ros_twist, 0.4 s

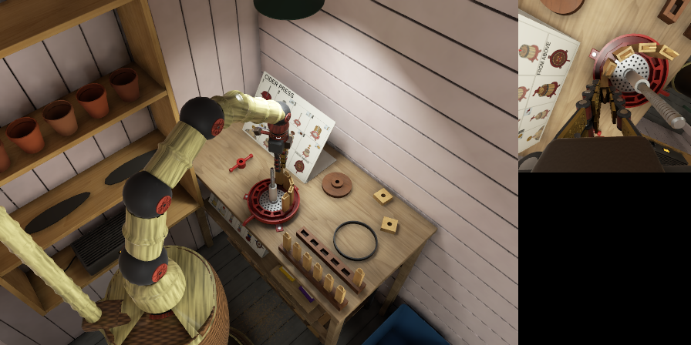R 510 -421 167, -1 1 -100, -91 42 1, 13. Base. Camera -498 -314 1442, 61 -2 -79, -9 -99 -5

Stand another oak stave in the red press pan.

twist: {linear: {x: 0.000, y: 0.003, z: -0.006}, angular: {x: 0.00, y: 0.00, z: 0.00}}
gripper: {position: 0.000}
cmd_vel: {linear: {x: 0.000, y: 0.000}, angular: {z: 0.000}}
